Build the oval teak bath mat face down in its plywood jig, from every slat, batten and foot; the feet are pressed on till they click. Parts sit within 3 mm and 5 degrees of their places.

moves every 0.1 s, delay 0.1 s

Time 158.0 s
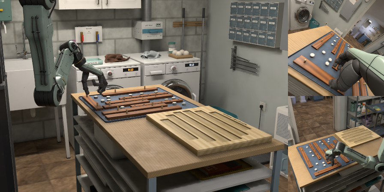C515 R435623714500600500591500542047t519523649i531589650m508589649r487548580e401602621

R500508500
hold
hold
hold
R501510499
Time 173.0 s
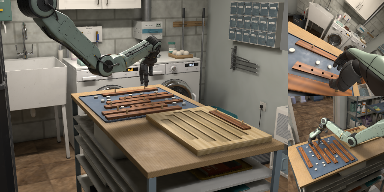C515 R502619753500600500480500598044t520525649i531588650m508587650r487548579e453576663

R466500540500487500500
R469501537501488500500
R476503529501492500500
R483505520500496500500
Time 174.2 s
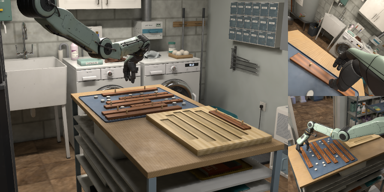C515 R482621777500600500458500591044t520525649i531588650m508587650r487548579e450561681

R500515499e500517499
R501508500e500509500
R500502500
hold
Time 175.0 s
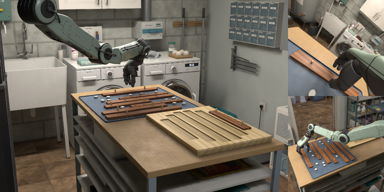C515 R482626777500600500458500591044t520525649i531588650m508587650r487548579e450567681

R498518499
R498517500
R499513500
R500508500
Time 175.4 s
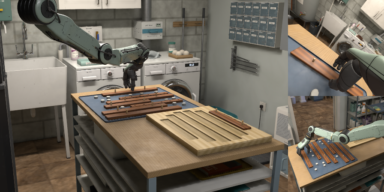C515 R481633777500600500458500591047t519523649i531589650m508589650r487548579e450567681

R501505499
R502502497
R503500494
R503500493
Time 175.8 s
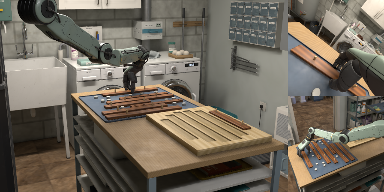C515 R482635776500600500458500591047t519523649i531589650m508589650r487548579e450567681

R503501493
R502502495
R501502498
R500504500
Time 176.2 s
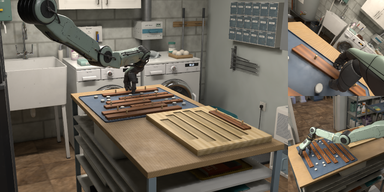C515 R483636773500600500458500591047t519523649i531590650m508589650r487548579e450570679

R500506500
hold
R500501500
hold
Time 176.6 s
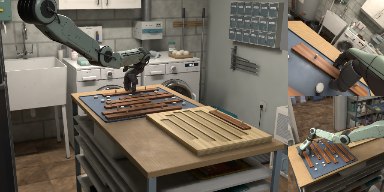C515 R483637773500600500458500591047t519523649i531589650m508589650r487548579e450570679

hold
R500502500
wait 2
Rt500501500
Rt500505500i500496500m500496500
Rt500506500i500495500m500495500
Rm500495500
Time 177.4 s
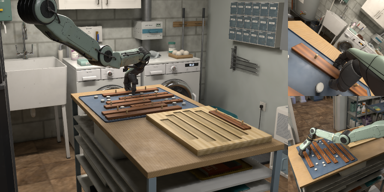C515 R483637773500600500458500591044t519524649i531588650m508587650r487548579e450569679

Rt500505500i500495500m500495500
Rt500505500i500495500m500495500
Rt500500499i500495500m500500499
R500502500t500506499i499499500m500498499
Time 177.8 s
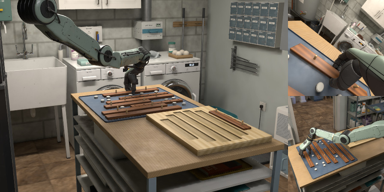C515 R483637773501600500458500591037t520527649i531583650m508583650r487548579e450569679

Rt501513497i499496499m500495498r500500497
Rt502520496i499494498m499492498r500500496
Ri499493498
R500495500500500500500i499492498m499491497r500500497
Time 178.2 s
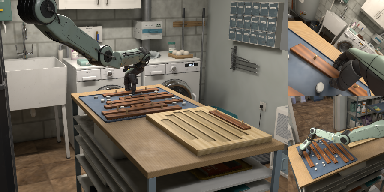C515 R483637773500600500458500591035t519529648i531583650m508583650r487548576e450569679

R500485500i499491498r500500497
R504471495t501518496r500500497
R510461486500501500500r500501497
R517464475500505500500r500501497
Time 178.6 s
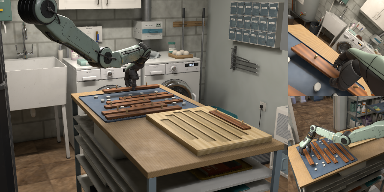C515 R484628772501600500458500591035t520529649i530583650m508583650r487548573e450571678

R524475467500509501500
R529487461500512501500r500501497
R532494457500514500500
R533498456500515500500
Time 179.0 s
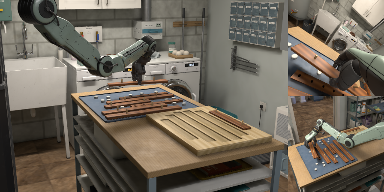C515 R495619757501600501472499596035t519529649i531583650m508583650r487550569e452580668

R533499455501516500500r500502499
R533500455501516500500
R533501455500515500500
R533501456499515500500
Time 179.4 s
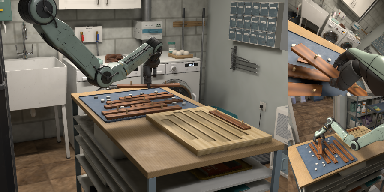C515 R510618737501600503496497600035t519529649i531583650m508583650r487552568e453589655

R533500456500515500500
R532499456500515499500
R532500456500515499500
R532500456500515499500
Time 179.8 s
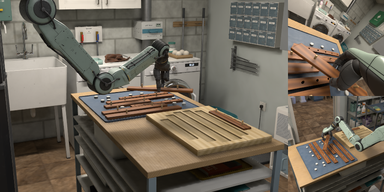C515 R524619717502600503519497598035t519529649i531583650m508583650r487552568e454593644

R533500456500515500500
R533500456500515499500
R532500456500515499500
R532499456500515499500
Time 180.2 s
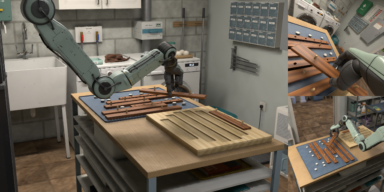C515 R539619697503600503542496591035t519529649i531583650m508583650r487552568e456596635

R532499456500515499500
R532499457500515499500
R532500457499515499500
R533500457499515499500
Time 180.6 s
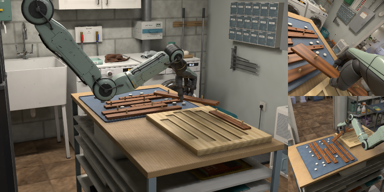C515 R553619677505600503562495578035t519529649i531583650m508583650r487552568e459595627

R532499457500515499500
R532499456500515499500
R532499456500515499500
R532500457500515498500
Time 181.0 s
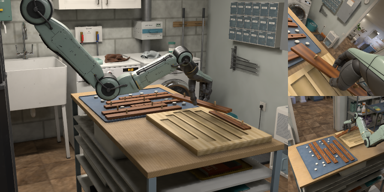C515 R568619657506600502578494562035t519529649i530583650m508583650r487552568e464593621

R532502457499515498500
R531504459499513499500
R527510464499510499500t500518496m500491497
R519514475499506499500
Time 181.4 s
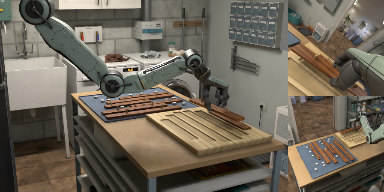C515 R582620638507600500590494544035t519529649i530583650m508583650r487552568e470588615

R508515489500503499500
R501511499
R498506502
hold
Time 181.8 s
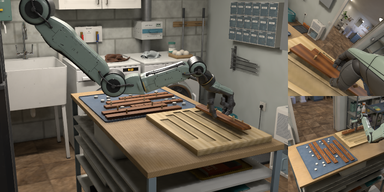C515 R585626633507600500591493540035t519529649i531583650m508583650r487552568e471587613

hold
hold
R500504501499500500500
R500508501
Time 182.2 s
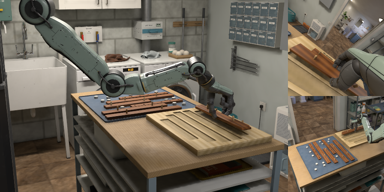C515 R585627633508600500591493540035t519529649i531583650m508583650r487552568e471587613

R500508501
R499506501
R497504501
R496502501
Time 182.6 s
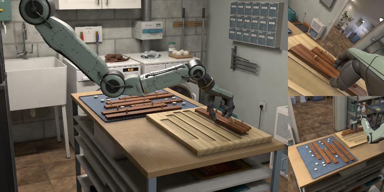C515 R585630633508600499591493540035t519529649i531583650m508583650r487552568e470588613

R498501501
R500501501
hold
R500500500
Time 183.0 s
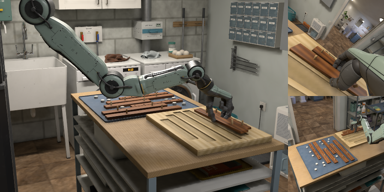C515 R584631634508600499591493540035t518529649i531583650m508583650r487552568e469589613

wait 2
R500500500t501509498i500496499m500495498
Rt500499500i500499500m500499500
R500500500i500501500m500501500
hold
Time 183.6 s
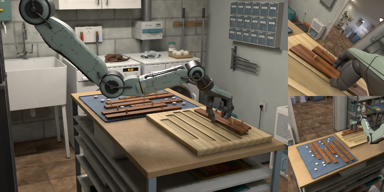C515 R585631634508600499591493540036t519527649i531583650m508583649r487552568e470588613

Rt500501500i500502500m500502500
Rt500500499i500502500
Rt500497500i500504500m500503500
Ri500504500
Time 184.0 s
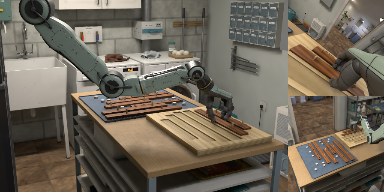C515 R585631634508600499591493540038t519527649i531584650m508585650r487552568e470588613

Rt500498500i500504500
Ri500504500
hold
Ri500504501
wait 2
R500491501
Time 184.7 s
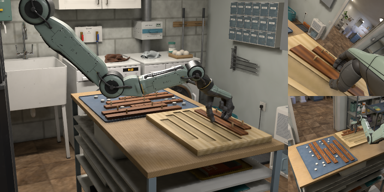C515 R584631634508600499591493540043t518524648i530586650m508587650r487552568e469589613

R499481503500499500500
R491475512500497500500i501500500r500499503
R480476523500494500500i500498500r500497507
R474482532500489500500t501501500r500497508
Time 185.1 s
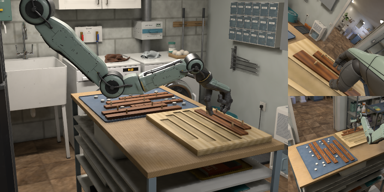C515 R582622638508600499590493543045t518524648i531589650m508587650r487551569e469589614

R471490536499485501500r500498507
R470497537499483502500r500499505
R471500537500482502500
R470501537501482502500r500500502
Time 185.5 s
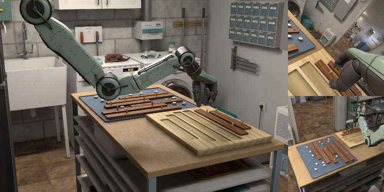C515 R569618654508600500578494563043t519525648i530587650m508587650r487548578e465592618

R469500538500482502500
R470500538500482502500
R470500538500482501500
R470501537500483501500
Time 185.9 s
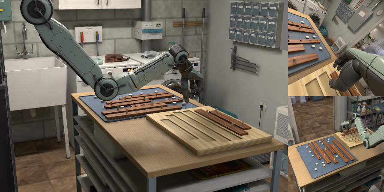C515 R556618670506600502558495582043t519525648i530587650m508587650r487548579e462594623

R470501537500483502500
R470500537500482502500
R471500537500482501500
R471500537500483501500
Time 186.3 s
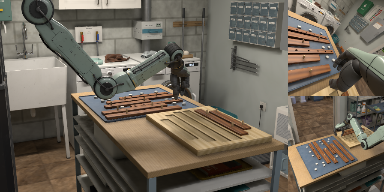C515 R542619687504600502534497594043t519525648i530587650m508587650r487548579e459595629

R470500537500483502500
R470500537500483501500
R470500537500483501500
R471499537499483501500
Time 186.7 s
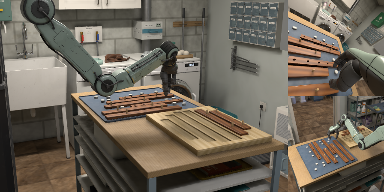C515 R529619704502600502508498600043t519525648i530587650m508587650r487548579e458593636

R471499537499482501500
R470500537500482501500
R470500537500483501500
R470502537499483501500
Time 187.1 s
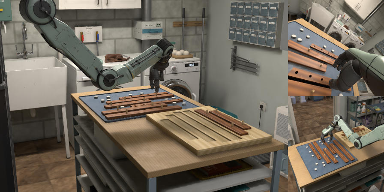C515 R515619721501600501480499598043t519525648i530587650m508587650r487548579e458590646

R471504536499484500500
R474509532500488500500
R479514526501492500500
R489516514501496500500
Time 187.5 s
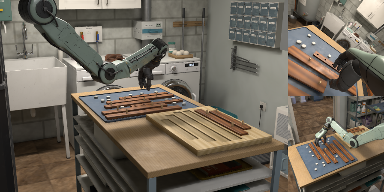C515 R503622736500600500460501591043t519525648i530587650m508587650r487548579e457585656

R497514504
R500508500
hold
hold
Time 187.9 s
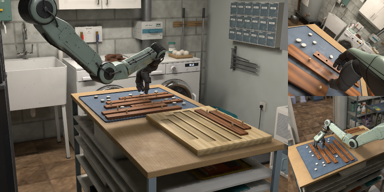C515 R501627739500600500458500591043t519525648i530587650m508587650r487548579e455585658

hold
R497509499505500503500t500498500i500502500m500502500
R495518498509501505500
R496519498507501503500m500502500
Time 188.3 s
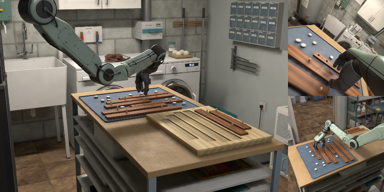C515 R500629739497600505458494590045t519524648i530588650m508588650r487548579e455586656

R499514499503500501500
R502508495
R504503491
R505500489
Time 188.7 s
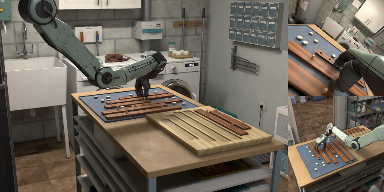C515 R500635737496599510458490590047t519524648i530589650m508589650r487548579e454589653

R505499489
R503494493
R499491499499500500500
R490493506495500498500
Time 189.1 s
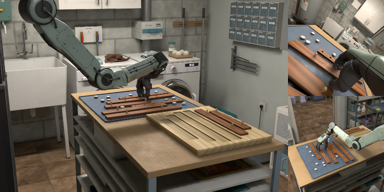C515 R502633734496599510458489590047t519524648i530589650m508589650r487548579e454590651

R482497511491500496500
R487500508493500496500
R495500503
hold
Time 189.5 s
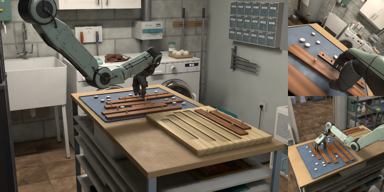C515 R497632737501600500458500591047t519524648i530589650m508589650r487548579e451590655

hold
R501500499
R500500500
R498500499
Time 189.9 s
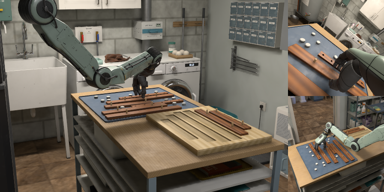C515 R497632736500600501458500591047t519523648i530589650m508589650r487548579e451590655

R495501497
R496505497
R501510500
R506512503
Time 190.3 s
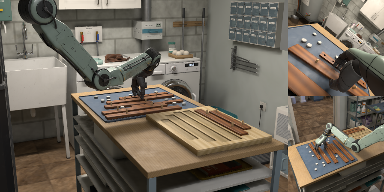C515 R496633735500600501458500591047t519523648i530589650m508589650r487548579e450592654

R508511504
R507507502
R502503500
R500501500
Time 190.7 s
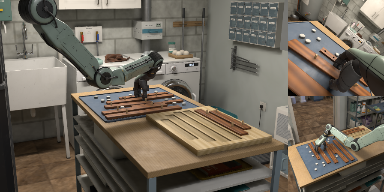C515 R498637737500600501458499591047t519524648i531589650m508589650r487548579e452590655

R500501500499500500500
Rt500499501
hold
hold
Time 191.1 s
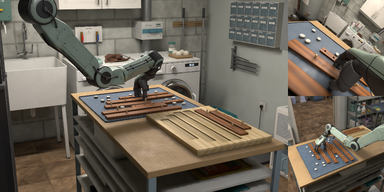C515 R498637737500600500458500591047t519523649i530589650m508589650r487548579e452589655

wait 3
Rt500500499
hold
Rt501500499
Ri501500500
hold
Rt500500501
hold
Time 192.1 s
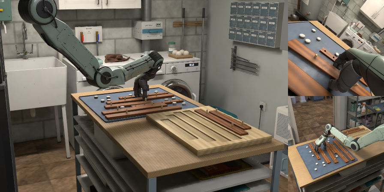C515 R498637737500600500458500591047t520523648i531589650m508589650r487548579e452589655

Rt500501501i500498500m500498501
Rt500504500i499495500m500496500
Rt500505500i499495500m500495500
R500500500t500506500i500495500m500494500
Rt500505500i500494500m500495500
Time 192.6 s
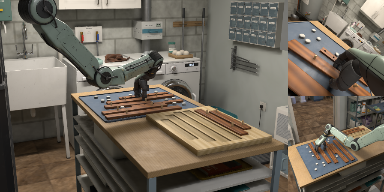C515 R498637736500600500458500591040t520526649i531585650m508585650r487548579e452589655

Rt499500500i500498500m500499500
Rt500507498i499497499m500497498r500500499
R500501500t501515496i499495498m500495497r500500496
R500498500t502520495i499492498m500492497
R500489500r500500496
